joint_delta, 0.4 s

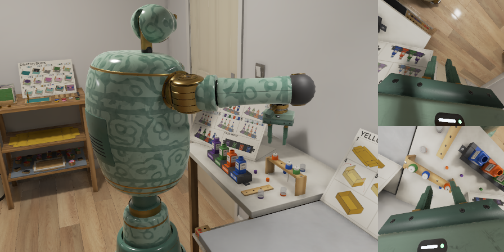R joints 101 48 -106 105 118 -92 52, 466 -241 179, 1 0 -100, -51 86 0, 44. L joints 80 72 -81 109 117 -104 77, 420 379 178, 0 -1 -100, -14 99 -1, 24. Torso joints 376. Base. Camera -541 -1064 691, 55 77 -33, 81 -59 -3

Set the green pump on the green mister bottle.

R460592512450474511361500 B500500500
